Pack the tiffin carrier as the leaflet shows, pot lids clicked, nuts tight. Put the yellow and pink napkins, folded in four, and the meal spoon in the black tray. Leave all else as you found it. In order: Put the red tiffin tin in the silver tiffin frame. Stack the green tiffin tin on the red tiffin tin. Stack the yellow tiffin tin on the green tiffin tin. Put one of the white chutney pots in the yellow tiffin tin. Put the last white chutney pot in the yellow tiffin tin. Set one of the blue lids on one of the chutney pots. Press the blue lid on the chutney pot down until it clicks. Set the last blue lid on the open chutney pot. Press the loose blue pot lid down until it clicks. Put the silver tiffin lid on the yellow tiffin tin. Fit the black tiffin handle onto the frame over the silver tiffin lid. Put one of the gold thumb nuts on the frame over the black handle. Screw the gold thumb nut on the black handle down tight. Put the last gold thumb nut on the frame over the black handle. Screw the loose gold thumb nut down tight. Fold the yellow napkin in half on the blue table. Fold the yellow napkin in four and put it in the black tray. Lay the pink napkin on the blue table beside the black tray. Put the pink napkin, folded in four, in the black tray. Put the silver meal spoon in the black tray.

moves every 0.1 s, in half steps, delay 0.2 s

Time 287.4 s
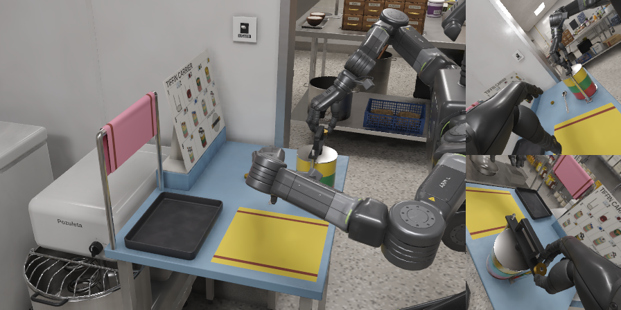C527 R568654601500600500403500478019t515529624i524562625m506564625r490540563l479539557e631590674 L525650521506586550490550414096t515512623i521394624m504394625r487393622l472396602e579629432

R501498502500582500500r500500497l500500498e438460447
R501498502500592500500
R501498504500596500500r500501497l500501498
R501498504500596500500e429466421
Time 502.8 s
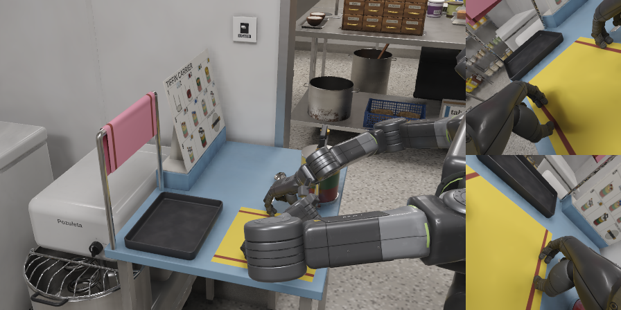C527 R534699554503599512409498542023t516533622i523571625m506570624r490541563l479539557e617652588 L519699501505599511586502449032t516473623i523427624m506427624r490460564l479461558e517621413

Ri502508501l500500502 Lt500504501i500501500m500500501r500500501l500500501
Ri502511502r499500504 Lt500505501m500501501
Rt500492501i501509501l500500501 Lt499507500
Rt500495501l500500501 Lt499506500
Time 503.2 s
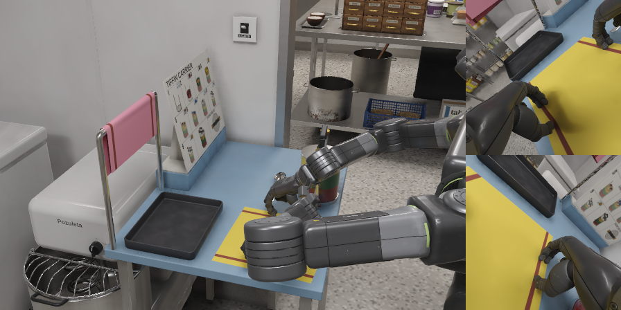C527 R535699554503599512409498542037t515522624i524573625m507574625r490540565l479539558e617652588 L519699501504599511586502449037t515478624i523426625m506426625r490460566l479461559e517621413

R500498500 L500498500t499505500
Lm500499500
Lt500501500m500498500
Rt500498500i500501501 Lt500498500
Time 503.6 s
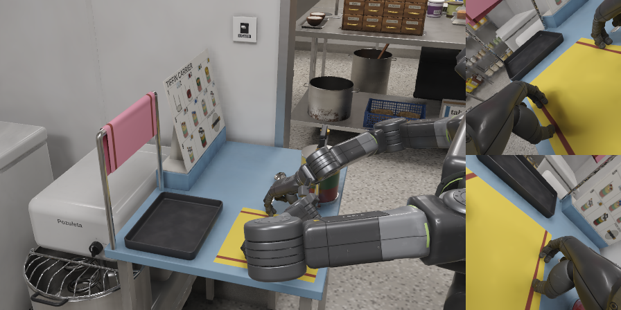C527 R534699554504599512409498542043t515518624i524578625m507575626r490540566l479539559e617652588 L519699501505599511586502450043t515484624i523425625m506426625r490460566l479461560e517621413

Ri500500501
Rt500502500i500498500m500498500 Lt500496500i500502500m500501500
R503502500t500505499i500497499m500498499 L503500500t501495500m500502500
R503504500t501512498i499494498m499494498r500500497l500500498 Lt501487497i500506499m500507498r500500498l500500498
Rt501518496i499490498m499492497 Lt502479495i499510498m500511497r500500497l501500497
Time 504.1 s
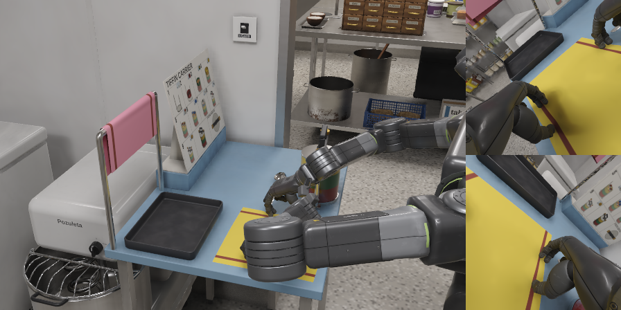C527 R534699554503599512409498542041t515519624i524577626m507573625r490540566l479539559e617652588 L519699501504599511586502450039t515480624i523427625m506426625r490460566l479461560e517621413

Rt502520495i499489498m499491497l501500497 L502500499t501480495i499510498m500511497
Rt501515496i499491499m500492498r500500497l501501497 Lt501487497i499508499r500500497l501499497
Rt500506499m500495500 Lt499512504i501496502m500496503r500500502l500500502
Rt500503500i500495500m500496500r500500497l500500498 Lr500500502l500500502
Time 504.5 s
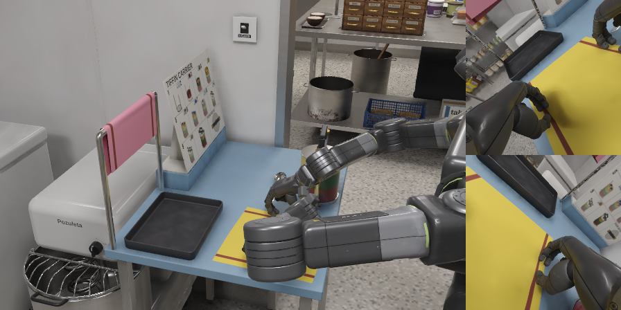C527 R534699554503599512409498542010t517539620i523566623m506564622r490540563l479539556e617652588 L519699501505599511586502450007t517459620i522437623m506437622r490460563l479461556e517621413

Rt500501501m500498501r500500497l500500498 Lt499512504i501497502m500497503r500500503l500500503
Rt500504500i500495500m500496500l500500498
Rt500502500i500497500r500501497l500501498 Lt499498501i500503500m500501501l500500501
Rt500505498i500495499m500495499r500501497l500501498 Lt500494499i500503499m500502499
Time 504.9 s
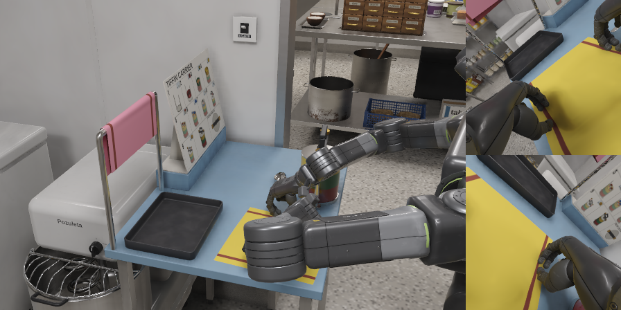C527 R535699554503599512409498542003t516542620i523561623m506560623r490540559l479540553e617652588 L519699501504599511586502450024t515473624i524433626m506434625r491460566l479461559e517621413

Rt499486504i501504502m501506503r500500505l500499504 Lt501486496i499507498m500506498r500499498l500500498
Ri502506503 Lt500499500i500501500m500502500r499500500l500500501
Rt499489505i501505503m500504503r500500508l501499507 Lt499501501i500501501m500501501l500500501
Rt500500501i501504501m500499500r500500504 Lt499503501i500499501m500499501r500500501l500500501
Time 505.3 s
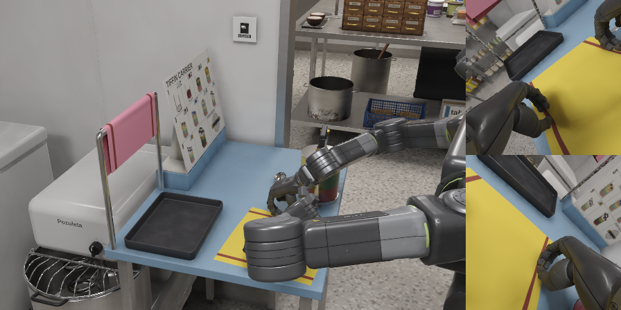C527 R535699554503599512409498542010t516535623i523559624m506562625r490540562l478539556e617652588 L519699501504599511586502450010t516463623i523439625m506438624r490460565l479461558e517621413

Rt501511497i500499499m500494498r500500501l501500501 Lt501491497i500506498m500504499r500499498l500500498
Rt501519494i499494498m500490496r500500497l501500497 Lt500501501i500501500m500501501r500500501l501500500
Ri499493498l501500497 Lt500501501i501502500m500501501r500500501
Rt501512496i499494499m499494498r500500497l501500497 Li500499501m500499501r500500501l500500501
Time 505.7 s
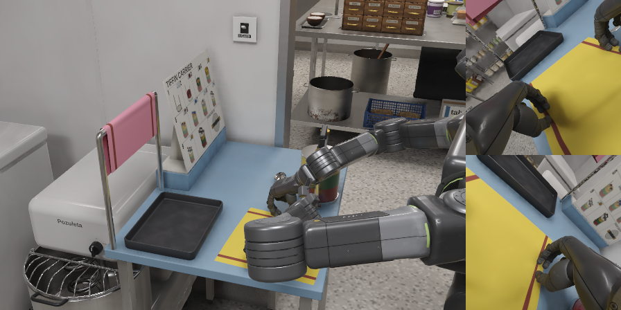C527 R534699554503599512409498542001t516542622i523559624m506557623r490540565l479539558e617652588 L519699501504599511586502450007t516462623i523441624m506440624r490460565l479461559e517621413

Rt501504498m499498499r500500497l500500498 Lt501492498i499505499m500503499r500500498l500500499
Rt501506498i499496499m500496499l500500498 Lt501484494i498508497m500507497r500500497l500500497
Rt499490504i501503502m501503503r500500504l500500504 Lt502480492i499510496m499509496r500500497
Rt499491503i501503501m501504502 Lm499507497r500500497l501499497
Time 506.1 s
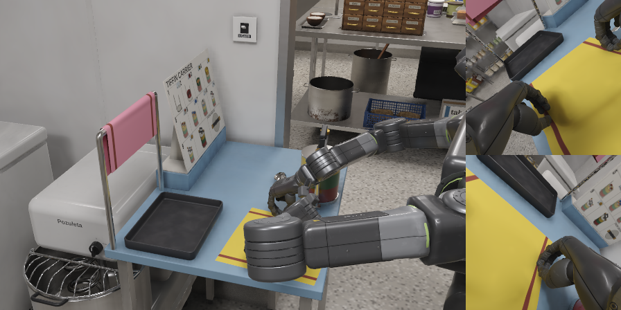C527 R534699554503599512409498542000t516547620i523556624m506554622r490540561l479539555e617652588 L519699501505599511586502450000t516458622i523444624m506443624r490460564l479461558e517621413

Rt500501500i500499500m500499500r500500503l500500502 Lt501491496r500500497
Rt501514495i499494498m499493497r500500497l500501498 Lt499511504i500496502m501495503r500500503l500500503
Rt502518493i499493498m499491496r500500497 Lt500503502i500499501m501498502r500500503l500501503
Ri499494498r500500497l501501497 Lt499508504i500497502m501497503r500500504l500501504
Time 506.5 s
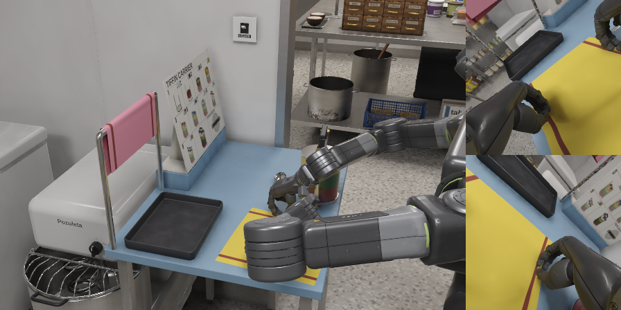C527 R535699554503599512409498542000t516545622i523555624m506554624r490540564l479539558e617652588 L519699501505599511586502450000t516455621i523445624m506446623r490460562l479460556e517621413

Rt499493503i501502502m500501502r500500504l500499503 Lt500502501i500499500m500499501l500500501
Rt499496503i501500501m500499502 Lt501494498i499503499m500502499r500499499l500500499
Ri501499502 Lt502484494i499508497m499506497r500500497l501500497
Rt500501502i501497501m500496501 Lt502481492i499510497m499508496
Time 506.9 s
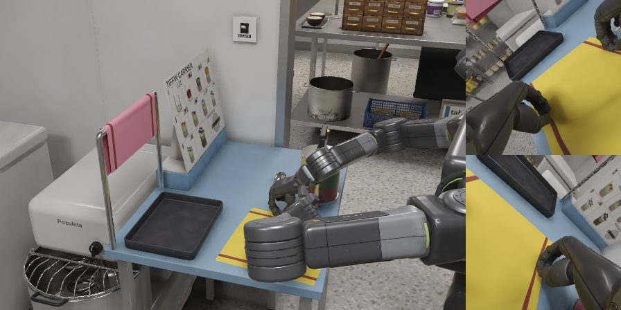C527 R535699554503599512409498542000t515543623i523554625m506553625r490540565l479539558e617652588 L519699501504599511586502450000t515459623i523443625m506445624r490460565l479461559e517621413

Rt500504500i500497500m500495500 Lt501486494r500500497l501499497
Rt500505500i500495500m500495500 Lt499506503i500498501m501498502r500500503l500500503
Ri500497500m500498499 Lt499504503i500502501m501500502
Rt501510496i499495498m500495496r500500499l500501499 Lm501501502
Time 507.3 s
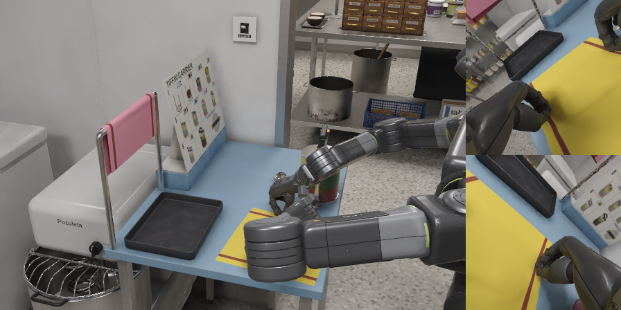C527 R534699554503599512409498542000t515543625i524551625m506550627r490540566l479539560e617652588 L519699501505599511586502450000t516454622i524446624m506448623r490460563l479461556e517621413

Rt502520492i497490496m499488494r500500497l501500497 Lt500497500i500504500m500503501
Rt503526489i496488495m498486493 Lt500496500i500506499m500504501
Rr500500497l501501497 Lm500504500
Rm497487493r500500497l501501497 Lm500502500
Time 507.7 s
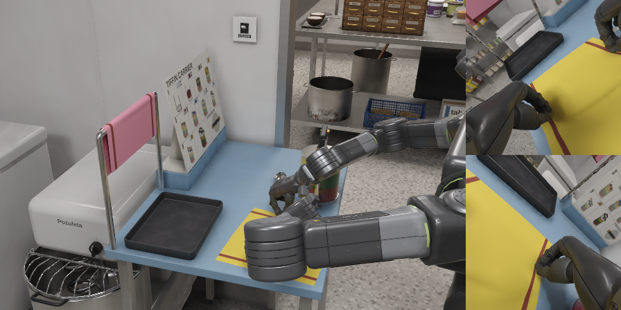C527 R535699554504599512409498542000t515544625i524549625m508549626r490540564l479539557e617652588 L519699501504599511586502450000t516457625i524448626m506449625r490460566l479461560e517621413

Rr500500497 Lt500489496i498505498m499504497r500500499l500500499
Rr500500497l500500498 Lt501481492i496508496m499508495r500500497l500500497
Rt502525490r500500497l500500498 Lt502476489i496511495m499511494l501500497
Rl500500498 Lm499510495r500500497
